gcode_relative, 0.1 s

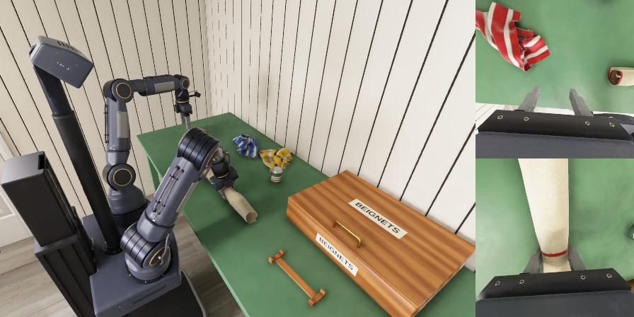R 459 -16 39, 25 0 -97, 97 0 25, 46. L 452 422 201, 0 0 -100, 0 -100 0, 60. Base. Camera 31 -784 794, 44 71 -55, 85 -53 -1

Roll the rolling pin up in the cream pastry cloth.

T1 G91 G1 X0.0 Y0.8 Z8.1 A-0.2 B3.6 C0.0 S37.8
